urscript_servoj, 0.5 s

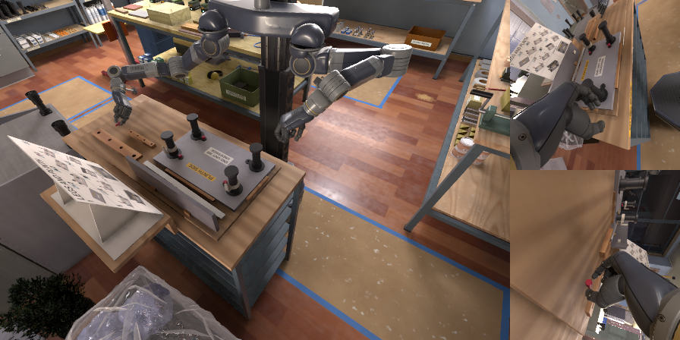R joints 83 60 -55 45 105 -89 -153, 460 -578 890, 76 -6 -65, 7 100 0, 13, tips 15 27 124, 15 67 126, 7 44 74, -10 40 66, -21 39 59. L joints 95 97 -83 115 125 -67 -47, 347 272 1021, 0 0 -100, -45 89 0, 30, tips 15 -24 124, 24 -69 126, 6 -69 125, -10 -40 66, -21 -39 59. Torso joints 560. Base. Camera 985 506 1605, -57 -35 -75, -48 88 -4
servoj([1.4570, 1.0544, -0.9620, 0.7782, 1.8244, -1.5500, -2.6621]) # right
rq_move(221) # right
set_thumb([0.015, 0.027, 0.124]) # right
set_index([0.015, 0.067, 0.126]) # right
set_middle([0.007, 0.044, 0.074]) # right
set_ring([-0.010, 0.040, 0.066]) # right
set_little([-0.021, 0.039, 0.059]) # right
servoj([1.6556, 1.6876, -1.4456, 2.0067, 2.1864, -1.1654, -0.8178]) # left
rq_move(176) # left
set_thumb([0.015, -0.024, 0.124]) # left
set_index([0.024, -0.069, 0.126]) # left
set_middle([0.006, -0.069, 0.125]) # left
set_ring([-0.010, -0.040, 0.066]) # left
set_little([-0.021, -0.039, 0.059]) # left
set_torso([0.560])
set_base([0.000, 0.000, 0.0000])

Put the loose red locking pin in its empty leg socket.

servoj([1.4502, 1.0498, -0.9602, 0.7627, 1.8198, -1.5475, -2.6756]) # right
set_thumb([0.015, 0.027, 0.125]) # right
set_index([0.015, 0.066, 0.126]) # right
set_ring([-0.010, 0.041, 0.066]) # right
set_index([0.024, -0.070, 0.126]) # left
set_base([0.000, 0.000, -0.0001])
